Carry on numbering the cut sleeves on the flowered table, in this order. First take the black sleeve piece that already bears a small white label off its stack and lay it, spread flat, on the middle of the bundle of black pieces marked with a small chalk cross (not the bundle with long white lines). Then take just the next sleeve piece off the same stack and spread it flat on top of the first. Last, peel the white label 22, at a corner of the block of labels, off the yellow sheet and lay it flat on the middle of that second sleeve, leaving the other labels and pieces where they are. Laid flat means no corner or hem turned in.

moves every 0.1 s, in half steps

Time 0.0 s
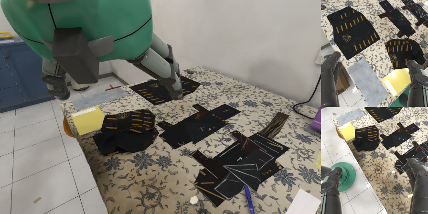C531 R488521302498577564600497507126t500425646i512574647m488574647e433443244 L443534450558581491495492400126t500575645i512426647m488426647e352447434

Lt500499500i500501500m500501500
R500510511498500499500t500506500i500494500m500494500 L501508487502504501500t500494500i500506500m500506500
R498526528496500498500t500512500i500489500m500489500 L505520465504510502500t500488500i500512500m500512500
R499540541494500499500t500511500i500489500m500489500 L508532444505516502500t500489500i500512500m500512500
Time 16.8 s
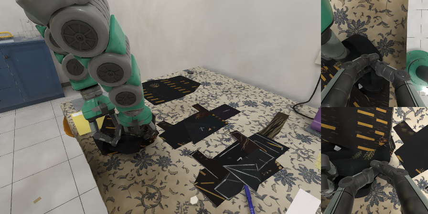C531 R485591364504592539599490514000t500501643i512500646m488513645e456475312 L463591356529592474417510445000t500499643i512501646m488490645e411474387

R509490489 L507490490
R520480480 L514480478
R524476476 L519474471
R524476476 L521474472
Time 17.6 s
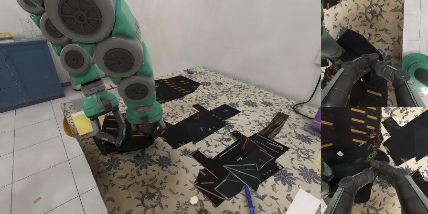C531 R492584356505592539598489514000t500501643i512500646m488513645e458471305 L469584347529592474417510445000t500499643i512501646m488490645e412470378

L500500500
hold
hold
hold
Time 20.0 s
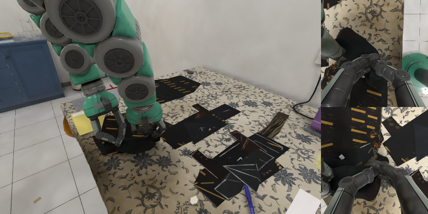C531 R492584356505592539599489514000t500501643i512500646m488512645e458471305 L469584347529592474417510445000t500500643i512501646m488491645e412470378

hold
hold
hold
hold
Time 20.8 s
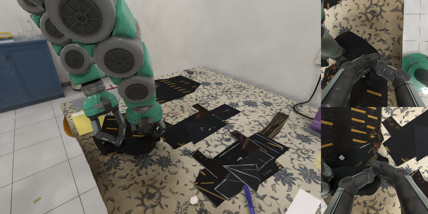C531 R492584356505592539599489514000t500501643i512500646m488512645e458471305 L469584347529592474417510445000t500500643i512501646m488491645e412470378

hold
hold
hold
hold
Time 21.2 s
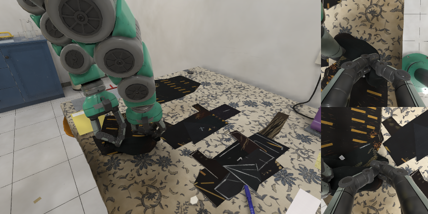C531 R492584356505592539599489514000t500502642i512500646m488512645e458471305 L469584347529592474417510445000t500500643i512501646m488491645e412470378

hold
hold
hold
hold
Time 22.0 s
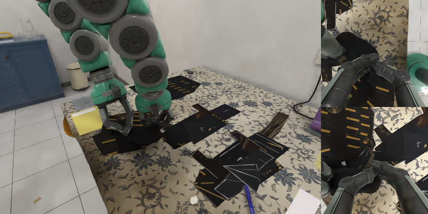C531 R499576360504592538599490514000t500502642i512500646m488511645e458468308 L476575352528592474417510445000t500500643i512501646m488491645e412467381

R556448541 L554448540
R558452546 L557454548
R559464553501504498500 L556466556500500500500
R558476561502506501500 L555476562
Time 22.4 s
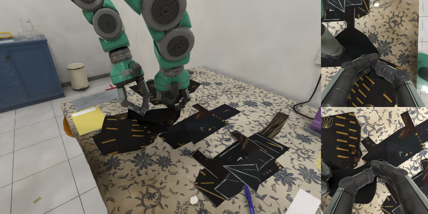C531 R510567369505592538599490513000t500502642i512500646m488511645e462468316 L486567361528592474417510445000t500500643i512501646m488491645e416465386

R555486567502510501500 L555488567500502500500
R556496569503512499500 L555498569500502500500
R552504570504512500500 L551502571
R552504570504512500500 L551504571500500500500
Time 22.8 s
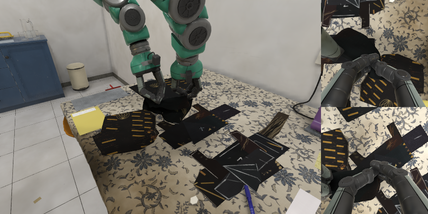C531 R524565386506592539600492505000t500502642i512500646m488511644e469475327 L499565377527592473416508446000t500499643i512501646m488491645e423471393

R554504570503512499500 L551502571500502500500
R551502571503510497500 L549504571
R546504563505510498500 L545504562
R540504553504508500500 L540504553500500500500
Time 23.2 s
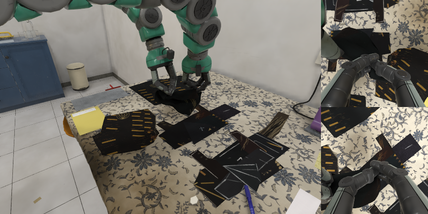C531 R534566399508592539600492497000t500502642i512500646m488511644e475488337 L509566392526592472416508447000t500499643i512501646m488492645e431480397

R538502548503508499500 L534502546
R528506535 L524504535
R519504522503504499500 L516502523e515514511
R516500518 L512502517e513510510
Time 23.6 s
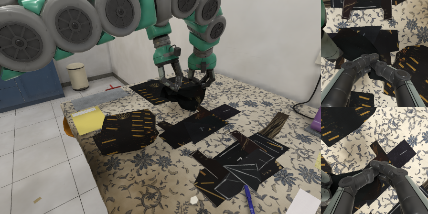C531 R539566406509591539600492494000t500502642i512500646m488511644e480501343 L514566398526592472415508447000t500499643i512501646m488492644e437487399

R513502519503502499500 L512504517e514516508
R511504514501502498500 L511502514500502500500
R506504507 L507500510
hold
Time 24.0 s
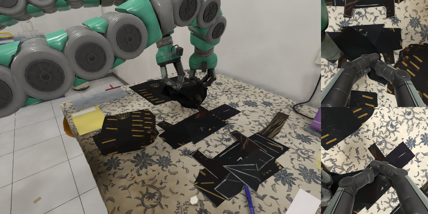C531 R540566409511591540599491493000t500502642i512500646m488511644e482512345 L516566401526592472415507448000t500499643i512501646m488492645e439490401

hold
hold
hold
hold
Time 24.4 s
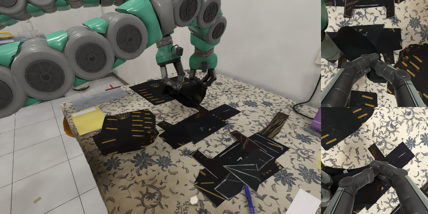C531 R541566408511591540599492493000t500502642i512500646m488511644e482512345 L516566401526592472415508448000t500499643i512501646m488492645e439490401

hold
hold
hold
hold
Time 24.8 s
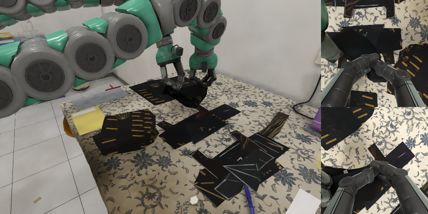C531 R541566408511591540599492493000t500502642i512500646m488511644e482512345 L516566401526592472415508448000t500499643i512501646m488492645e439490401

hold
hold
hold
hold
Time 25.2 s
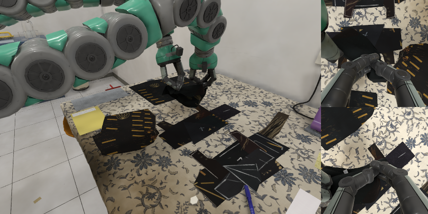C531 R541566408511591540599492493000t500502642i512500646m488511644e482512345 L516566401526592472415508448000t500499643i512501646m488492645e439490401

hold
hold
hold
hold
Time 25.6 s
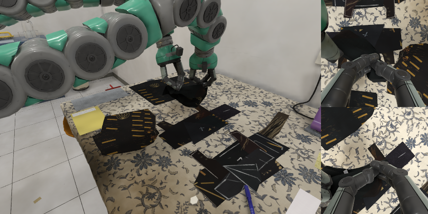C531 R541566408511591540599492493000t500502642i512500646m488511644e482512345 L516566401526592472415508448000t500499643i512501646m488491645e439490401

hold
hold
hold
hold
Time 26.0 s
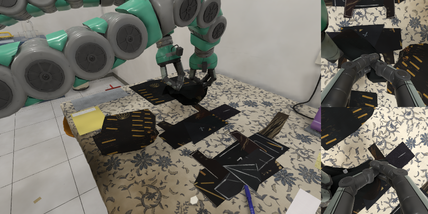C531 R541566408511591540599492493000t500502642i512500646m488511645e482512345 L516566401526592472415508448000t500499643i512501646m488491645e439490401

hold
hold
hold
hold
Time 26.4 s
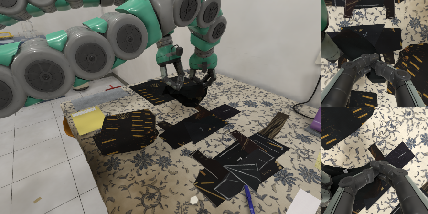C531 R541566408511591540599492493000t500502642i512500646m488511645e482512345 L516566401526592472415508448000t500499643i512501646m488491645e439490401

hold
hold
hold
hold
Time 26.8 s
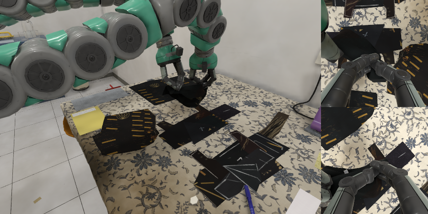C531 R541566408511591540599492493000t500502642i512500646m488511645e482512345 L516566401526592472415508448000t500499643i512501646m488491645e439490401

hold
hold
hold
hold
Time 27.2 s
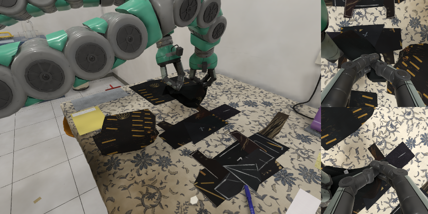C531 R541566408511591540599492493000t500502642i512500646m488511645e482512345 L516566401526592472415508448000t500499643i512501646m488491645e439490401

hold
hold
hold
hold
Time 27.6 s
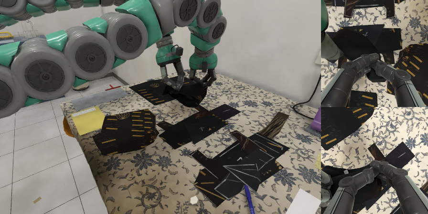C531 R541566408511591540599492493000t500502642i512500646m488511644e482512345 L516566401526592472415508448000t500499643i512501646m488491645e439490401

hold
hold
hold
hold
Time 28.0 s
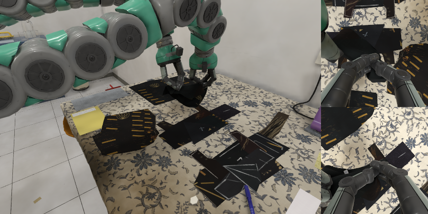C531 R541566408511591540599492493000t500502642i512500646m488511645e482512345 L516566401526592472415508448000t500499643i512501646m488491645e439490401

hold
hold
hold
hold
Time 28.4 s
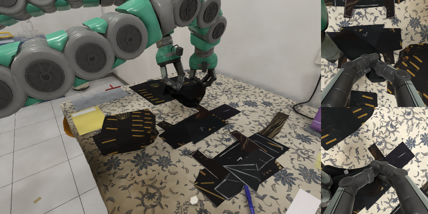C531 R541566408511591540599492493000t500502642i512500646m488511644e482512345 L516566401526592472415508448000t500500643i512501646m488491645e439490401

hold
hold
hold
hold
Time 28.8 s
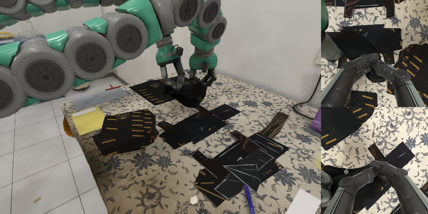C531 R541566408511591540599492493000t500502643i512500646m488511644e482512345 L516566401526592472415508448000t500500643i512501646m488491645e439490401

hold
hold
hold
hold
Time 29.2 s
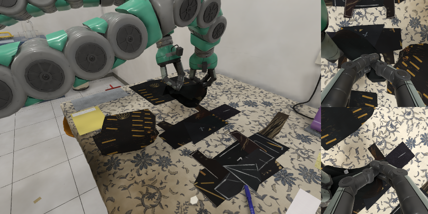C531 R541566408511591540599492493000t500502643i512500646m488511644e482512345 L516566401526592472415508448000t500500643i512501646m488491645e439490401

hold
hold
hold
Rt500518489
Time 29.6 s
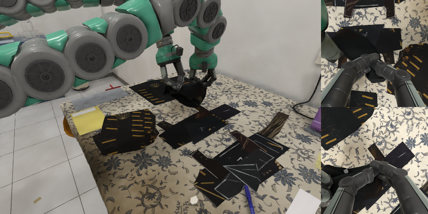C531 R541566408511591540599492493000t500501643i512499646m488510644e482512345 L516566401526592472415508448000t500500643i512501646m488491645e439490401

hold
hold
Rt500518488
hold
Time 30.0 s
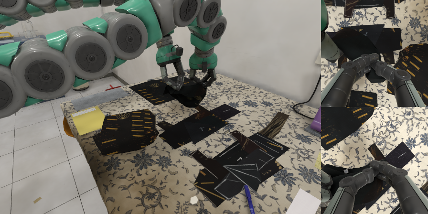C531 R541566408511591540599492493000t500501643i512499646m488510644e482512345 L516566401526592472415508448000t500500643i512501646m488491645e439490401

hold
hold
hold
hold
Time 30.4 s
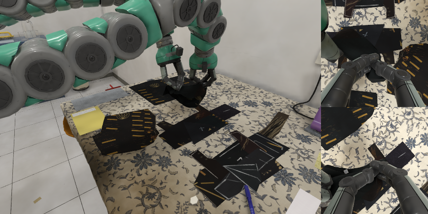C531 R541566408511591540599492493000t500501643i512499646m488510644e482512345 L516566401526592472415508448000t500500643i512501646m488491645e439490401

hold
hold
hold
R504514495e511546494 L503516493
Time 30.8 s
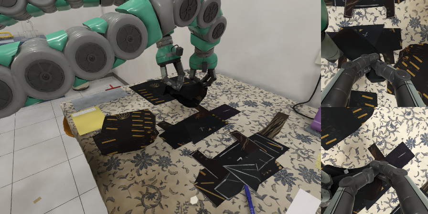C531 R541566408511591540599491493000t500501643i512499646m488510644e482512345 L516566401526592472415508448000t500500643i512501646m488491645e439490401

R508530488 L507530485
R507544479 L506540481
R509546475 L508546477
R511554470 L510552469
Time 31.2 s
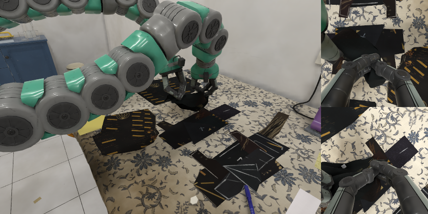C531 R542574405511591540599491493000t500501643i512499646m488510644e485528343 L517574397526592472415508448000t500499643i512502645m488491645e441494399

R516552465 L512552464
R516544459 L515548461
R518540455 L515542456
R518540455 L514536454
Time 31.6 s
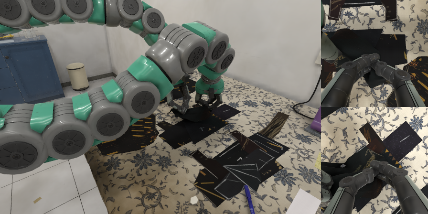C531 R546585395511591540599492493000t500501643i512499646m488510644e488540336 L521585387525592472415507448000t500499643i512502645m488491645e444500394

R518532460 L516530455501500498500
R516528464499500497500 L515526463504502495500
R512522473497502497500 L510518474505502494500
R506520481497500497500e492516499 L505512480504502495500
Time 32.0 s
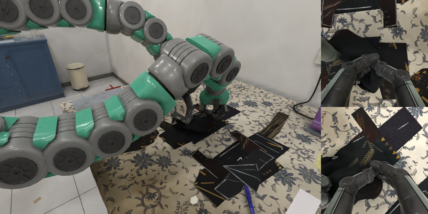C531 R549590388512591539599490492000t500501643i512499646m488510644e490547331 L523590380527592474415511449000t500499643i512502645m488491645e446503388

R506516487495500496500e484498506 L505512485504502495500
R505512485496500494500e477490507 L505516485504502495500
R505516485e475494506 L506520487504502495500
R503524488497500497500e476498509 L506524492
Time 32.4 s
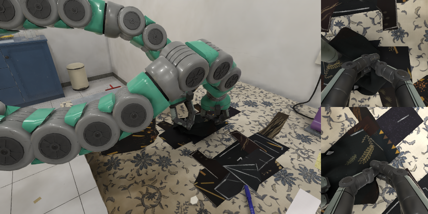C531 R550594385514592538599487493000t500501643i512499646m488510644e486546332 L524594377530592476414515451000t500499643i512502645m488491645e446503385

R502528496e477498516 L507528499
R499526502e479498517 L506526505501500498500
R497514501498502499500e486500511 L503516503
Re493502506
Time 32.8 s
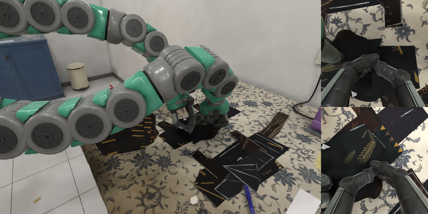C531 R550598385515592537599486493000t500501643i512499646m488510644e483546335 L525598378530592476414515451000t500499643i512502645m488491645e448507385

R500502500
hold
hold
hold
